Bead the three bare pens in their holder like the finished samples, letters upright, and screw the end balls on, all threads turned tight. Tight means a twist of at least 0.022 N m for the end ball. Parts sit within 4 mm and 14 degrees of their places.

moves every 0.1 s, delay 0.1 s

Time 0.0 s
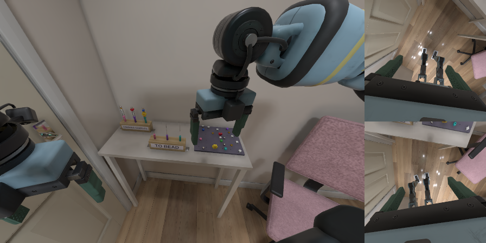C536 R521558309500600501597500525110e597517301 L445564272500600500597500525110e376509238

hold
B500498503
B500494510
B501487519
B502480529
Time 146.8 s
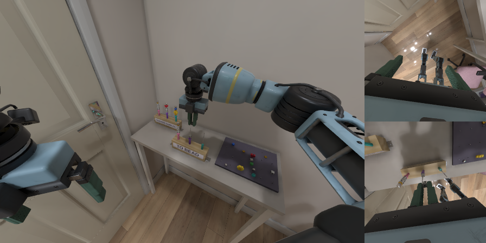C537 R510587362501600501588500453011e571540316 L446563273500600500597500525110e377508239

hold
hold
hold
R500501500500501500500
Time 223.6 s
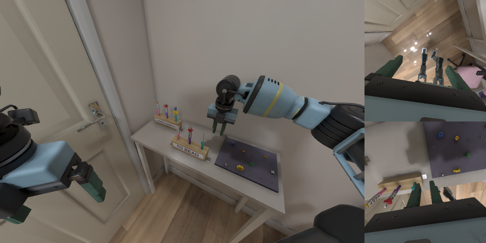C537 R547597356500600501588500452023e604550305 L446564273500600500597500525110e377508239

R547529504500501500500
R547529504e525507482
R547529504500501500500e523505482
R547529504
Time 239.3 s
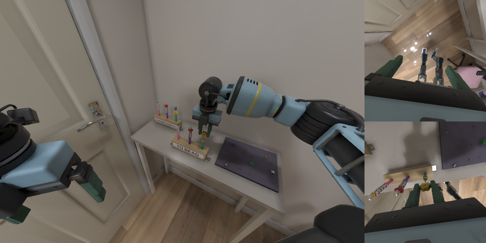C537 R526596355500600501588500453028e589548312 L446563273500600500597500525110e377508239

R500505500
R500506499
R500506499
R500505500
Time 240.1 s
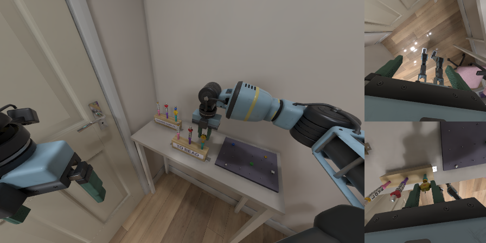C537 R526601355500600501588500453028e590551312 L446563273500600500597500525110e377508239

R500505500
R500506500
R500506500
R500504500
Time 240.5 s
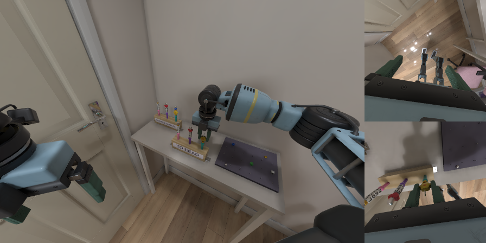C537 R526603355500600501588500453028e590552312 L446563273500600500597500525110e377508239

hold
hold
R500500500500500500510
R500500500500500500508
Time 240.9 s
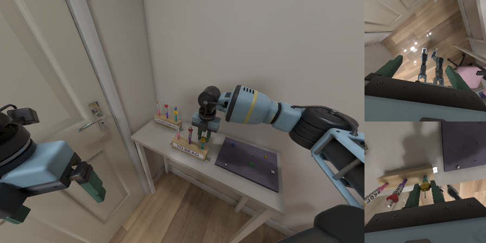C537 R526604355500600501588500453030e590552312 L446563273500600500597500525110e377508239

hold
hold
R500498500
R500490500
R500479500
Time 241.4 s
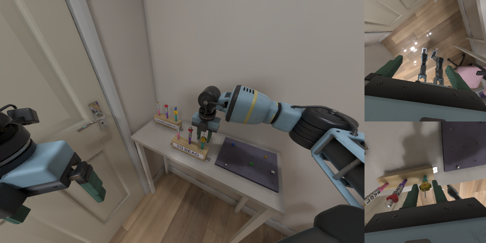C537 R526603355500600501588500453036e590551312 L446563273500600500597500525110e377508239

R500468500
R502463500
R515473499
R530487499
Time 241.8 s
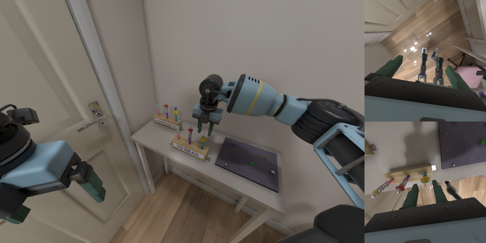C537 R526590354500600501588500453036e591546311 L446563273500600500597500525110e377508239

R542504498
R549516498500501500500
R552523497
R552523497e537506477
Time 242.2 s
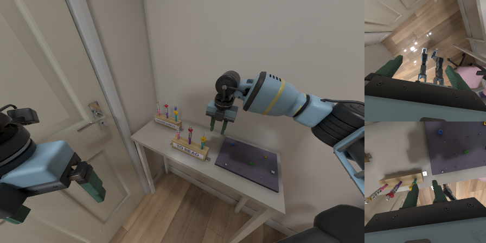C537 R545592353500600501588500452036e607548304 L446563273500600500597500525110e377508239

R552523497
R552522498500501500500
R552523497
R552522497
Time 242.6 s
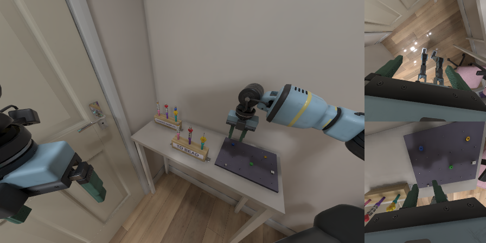C537 R568603352500600501587500451036e621551293 L446564273500600500597500525110e377508239

R551522497500501500500
R551523498
R552523498
R551522498
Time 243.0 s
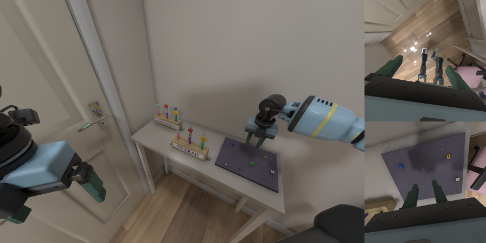C537 R590613351500600501587500451036e630553283 L446564273500600500597500525110e377508239

R544519498500501499500
R534517498
R520517499
R510516500
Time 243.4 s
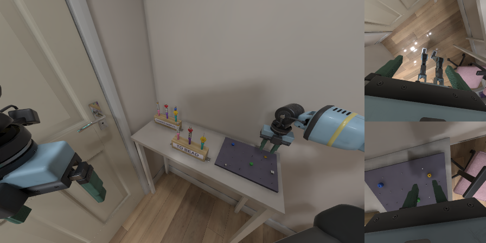C537 R607621350501600501587500450036e633554278 L446564273500600500597500525110e377508239

R503510500500500500500
hold
hold
hold
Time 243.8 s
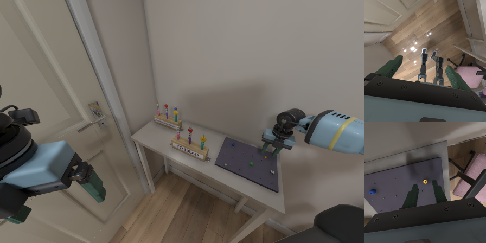C537 R609624349501600501587500450036e633555278 L446564273500600500597500525110e377508239

hold
R500507500500500500494
R500514500
R500517500500500500494
R500514500
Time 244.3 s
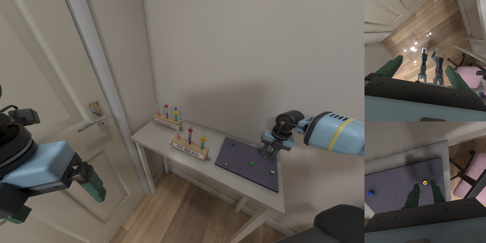C537 R609628350501600501587500450026e632556278 L446564273500600500597500525110e377508239

R500509500500500500496
hold
hold
hold
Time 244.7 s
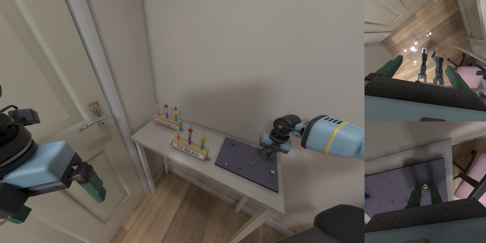C537 R609631350501600501587500450022e632557279 L446564273500600500597500525110e377508239

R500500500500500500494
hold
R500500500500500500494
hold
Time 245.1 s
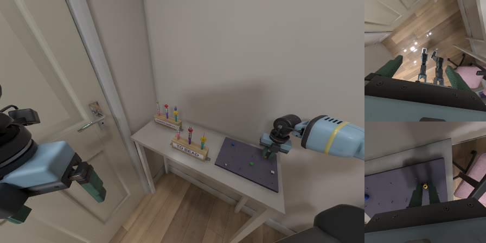C537 R609631350501600501587500450013e632557279 L446564273500600500597500525110e377508239

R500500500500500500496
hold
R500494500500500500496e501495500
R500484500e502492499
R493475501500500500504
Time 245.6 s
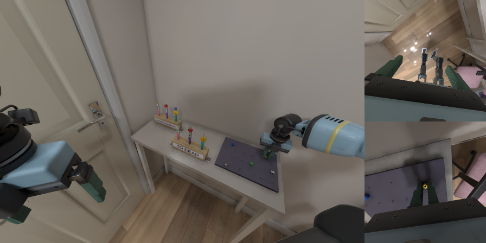C537 R608627349501600501587500450013e633555278 L446564273500600500597500525110e377508239

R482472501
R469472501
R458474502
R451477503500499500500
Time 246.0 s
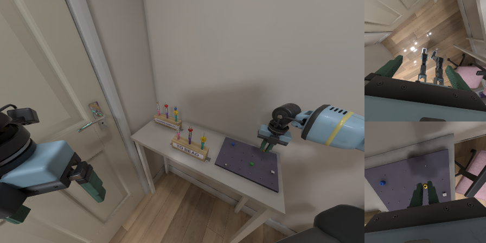C537 R596616350501600501587500450013e631553281 L446563273500600500597500525110e377508239

R449478503
R449478502
R449477503e478494524
R449477503499499501500
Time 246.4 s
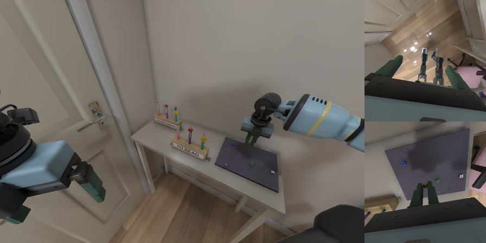C537 R572605352501600501587500451013e622552291 L446563273500600500597500525110e377508239

R449477502
R450479502500499500500
R449478503
R449477503
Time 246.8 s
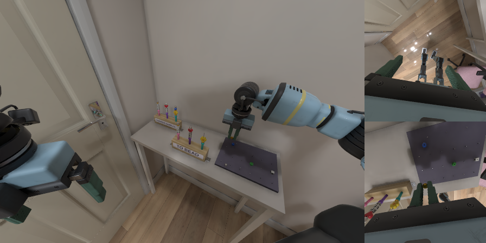C537 R552597353501600501588500452013e610549302 L446564273500600500597500525110e377508239

R449477502
R451479502500499500500e462488519
R452482503e462488516
R462491502
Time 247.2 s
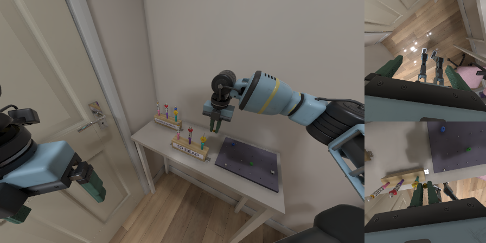C537 R531588354500600501588500452013e593545311 L446564273500600500597500525110e377508239

R480506501
R495512501
R500508500
hold
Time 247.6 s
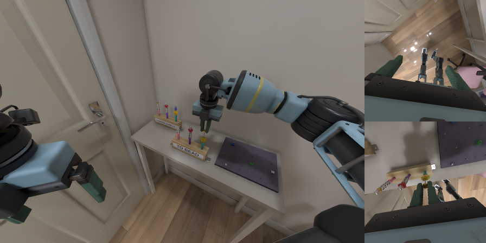C537 R526590355500600501588500452013e589546312 L446564273500600500597500525110e377508239

hold
hold
R500501500
R500503500
R500505500
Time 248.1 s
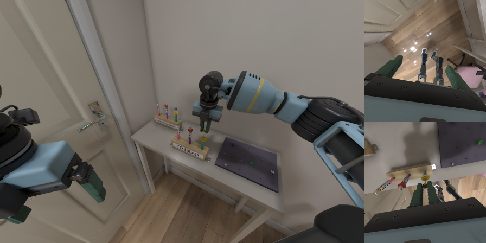C537 R525591355500600501588500452013e589546312 L446564273500600500597500525110e377508239

R500506500
R500506500
R500505500
R500505500
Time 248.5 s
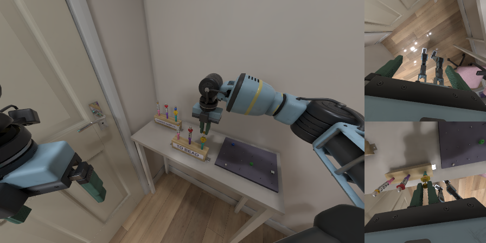C537 R525593355500600501588500452013e589547312 L446564273500600500597500525110e377508239

R500505500
R500506500
R500506500
R500506500
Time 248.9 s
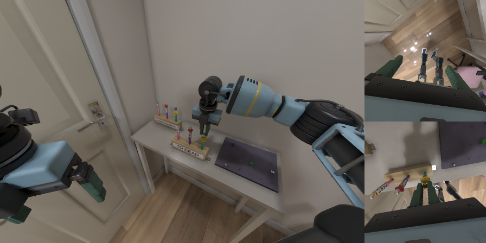C537 R525596355500600501588500452013e589549312 L446564273500600500597500525110e377508239

R500505500
R500505500
R500505500
R500506500
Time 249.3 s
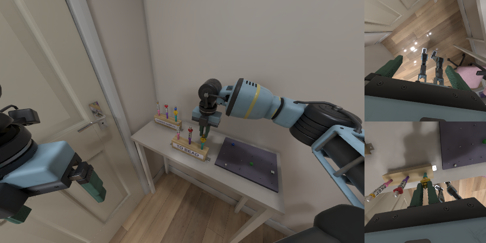C537 R525598355500600501588500452013e589550312 L446564273500600500597500525110e377508239

R501505500
R501504500
hold
R500500500
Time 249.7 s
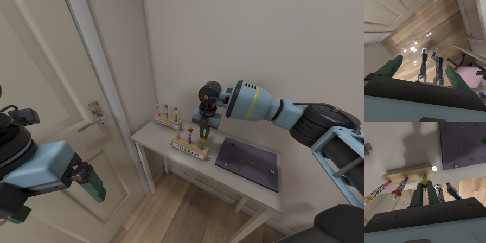C537 R526599355500600501588500453013e589550312 L446564273500600500597500525110e377508239

hold
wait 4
R500500500500500500511
hold
hold
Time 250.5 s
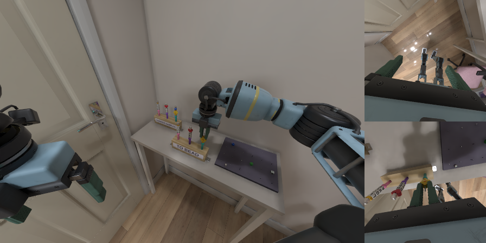C537 R526599355500600501588500453024e589550312 L446564273500600500597500525110e377508239

hold
R500498500
R500489500
R500479501
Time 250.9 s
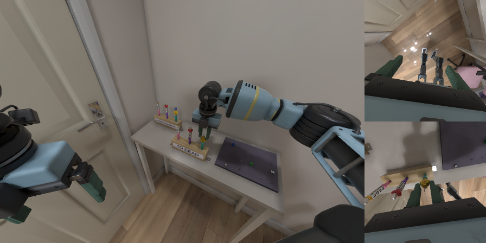C537 R526598355500600501588500453024e589549312 L446564273500600500597500525110e377508239

R505473502
R513475504
R527496510
R539520514500501500500
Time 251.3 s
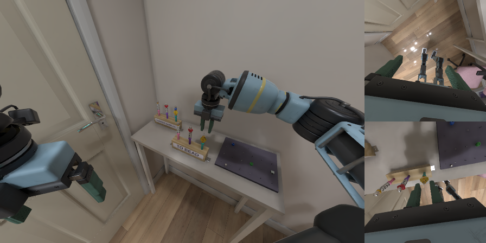C537 R529588356500600501588500453024e593546311 L446564273500600500597500525110e377508239

R544532516
R544533516500501500500
R543533515500501500500
R544533516
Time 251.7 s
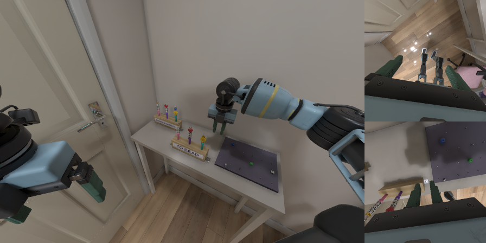C537 R550603363500600501587500451024e602552306 L446564273500600500597500525110e377508239

R544533516500501500500
R543532515
R537529513
R528524510501501500500
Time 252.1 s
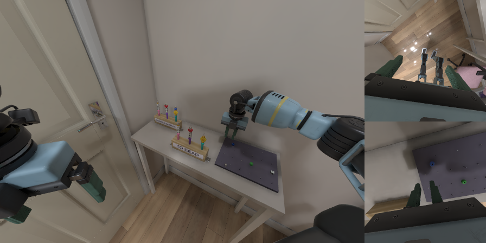C537 R567615369500600500587500450024e607557303 L446564273500600500597500525110e377508239

R517521506
R509518503
R503511502
hold
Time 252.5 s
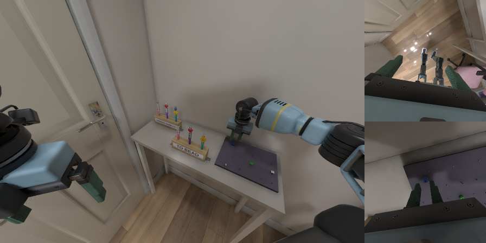C537 R574624371500600501586500450024e608560302 L446564273500600500597500525110e377508239

hold
hold
R500506500
R500512500
R500515499
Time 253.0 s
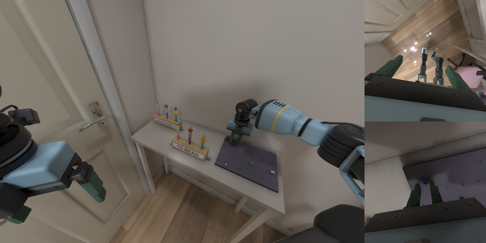C537 R574626371500600501586500450024e607561302 L446564273500600500597500525110e377508239

R500513500
R500509500
hold
hold
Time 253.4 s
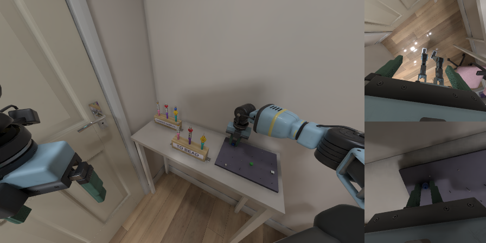C537 R574631371500600501586500450024e607563302 L446564273500600500597500525110e377508239

hold
R500500500500500500494
hold
R499500500500500500494
R499500500500500500494
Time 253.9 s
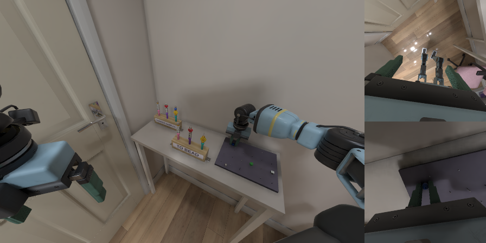C537 R574631371500600501586500450017e607563302 L446564273500600500597500525110e377508239

hold
R500500500500500500495
hold
R500499500500500500495
R500494500e501494501
R500486500
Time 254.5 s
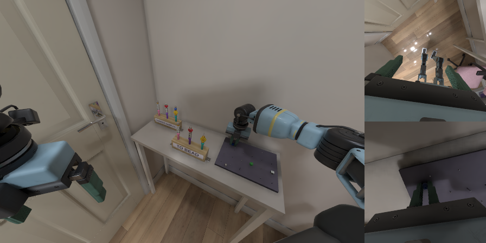C537 R574630371501600501586500450014e607562303 L446564273500600500597500525110e377508239

R496477498
R489469495
R478466492
R467468489499499500500
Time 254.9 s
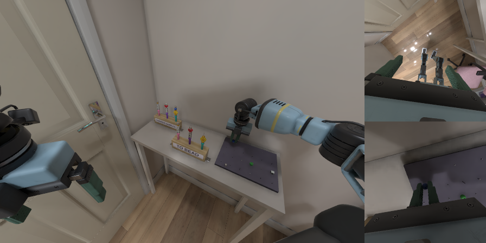C537 R570619370500600502586500450014e608557303 L446564273500600500597500525110e377508239

R460469487
R459468486500499500500
R459468485500499500500
R460469485
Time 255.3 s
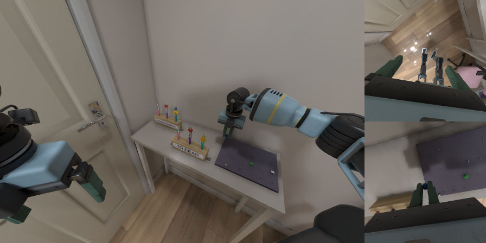C537 R554605364500600501587500451014e603552306 L446564273500600500597500525110e377508239

R459469486500499500500
R459469486
R460471485499499500500e478484509
R462474486
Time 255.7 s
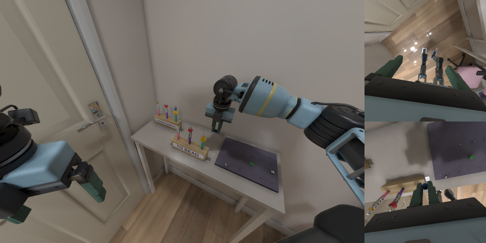C537 R536592358501600501588500452014e594547311 L446564273500600500597500525110e377508239

R470485490500499500500
R485502495
R496510498
R500507500
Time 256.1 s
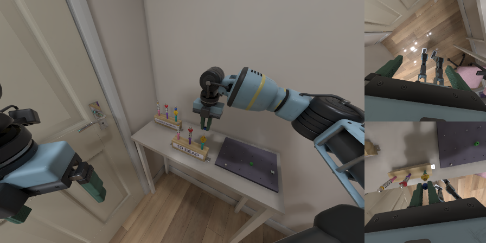C537 R526589355501600501588500453014e589546312 L446564273500600500597500525110e377508239

hold
hold
hold
R500502500
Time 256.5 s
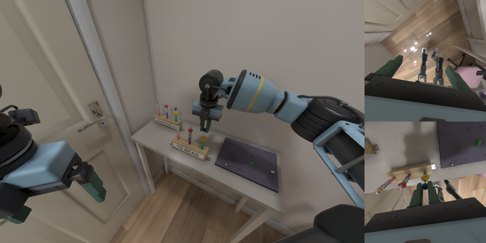C537 R525589355500600501588500453014e589546312 L446564273500600500597500525110e377508239

R500504500
R500506500
R500506500
R500506500
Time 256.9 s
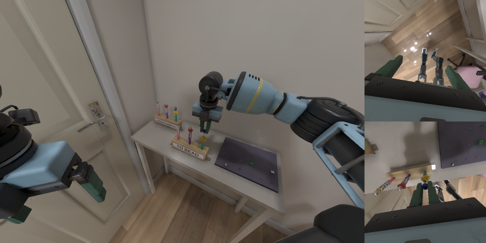C537 R525592355501600501588500453014e589547312 L446564273500600500597500525110e377508239

R500506500
R500506500
R500505500
R500505500
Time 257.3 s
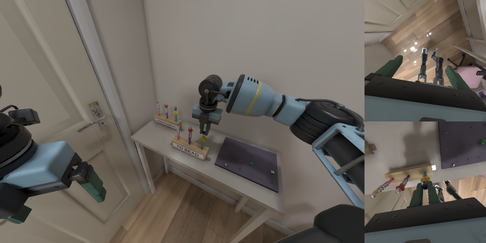C537 R525594355501600501588500453014e589548312 L446564273500600500597500525110e377508239

R500506500
R500506500
R500506500
R500505500
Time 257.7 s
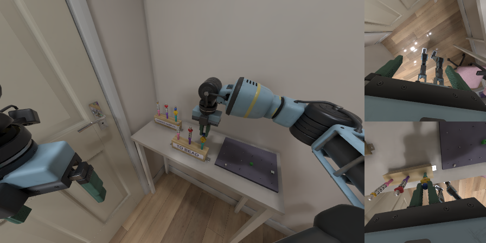C537 R525596355501600501588500453014e589549312 L446564273500600500597500525110e377508239

hold
R500500500
hold
hold
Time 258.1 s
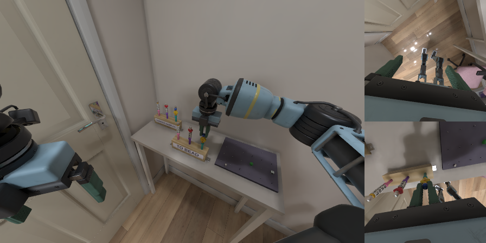C537 R525597355501600501588500453014e589549312 L446564273500600500597500525110e377508239

hold
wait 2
R500500500500500500510
R500500500500500500509
hold
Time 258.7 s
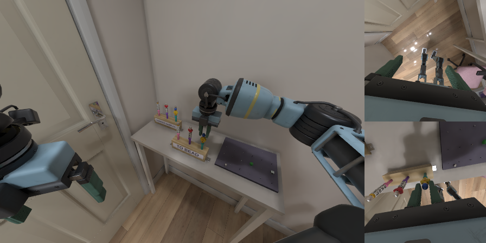C537 R525597355501600501588500453023e589549312 L446564273500600500597500525110e377508239

hold
R500499500
R500492500
R501483499
R506481496500501500500
